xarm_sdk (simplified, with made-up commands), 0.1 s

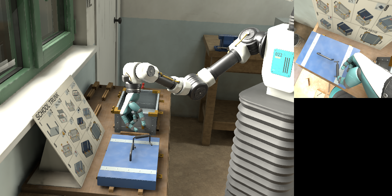R 595 -310 145, -10 73 -67, 54 -53 -65, 13, tips 15 27 124, 15 66 126, 6 44 74, -10 40 66, -22 39 60. Base. Camera 1439 550 765, -66 -65 -38, -71 70 4
arm.set_servo_cartesian([595.1, -310.2, 145.1, -135.8, -20.2, 27.2])
arm.set_gripper_position(115)
arm.move_thumb(14.8, 27.1, 124.4)
arm.move_index(15.2, 66.3, 125.6)
arm.move_middle(6.2, 43.8, 74.1)
arm.move_ring(-10.0, 40.0, 65.7)
arm.move_little(-21.6, 38.7, 59.8)
base.move(0.0, 0.0, 0.0)

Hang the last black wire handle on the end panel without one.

arm.set_servo_cartesian([593.4, -313.5, 142.9, -132.1, -21.3, 15.9])
arm.move_thumb(15.0, 27.0, 124.3)
arm.move_index(15.0, 66.4, 125.6)
arm.move_middle(5.8, 43.1, 73.6)
arm.move_ring(-10.1, 40.0, 65.7)
arm.move_little(-21.3, 38.7, 59.9)
